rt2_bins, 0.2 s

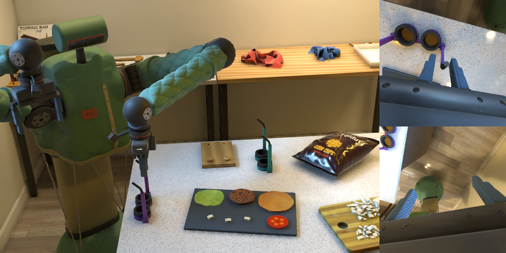R 635 -407 324, 0 0 -100, 0 -100 0, 110. L 744 -144 107, 0 0 -100, -80 59 0, 28. Base. Camera 1962 -821 936, -73 52 -44, 60 80 -6

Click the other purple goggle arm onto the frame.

0 128 128 128 128 128 128 0 128 128 158 128 128 128 99 128 128 128
